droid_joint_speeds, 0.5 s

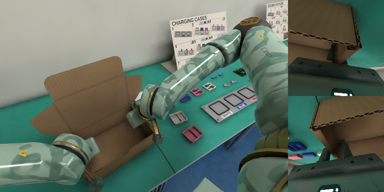R joints 115 54 -122 140 71 -87 123, 451 -222 43, 47 -4 -88, 3 100 -2, 34. L joints 111 7 -116 118 83 -91 145, 460 -2 24, 49 -2 -87, 3 100 0, 10. Torso joints 210. Base. Camera 189 -50 467, 57 -44 -69, -61 -79 0

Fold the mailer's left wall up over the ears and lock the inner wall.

[0.00, 0.00, 0.00, 0.00, 0.00, 0.00, -0.01, 0.69, -0.05, -0.01, -0.03, -0.03, -0.06, 0.01, 0.00, 0.92, -0.001, 0.000, 0.000, 0.000]
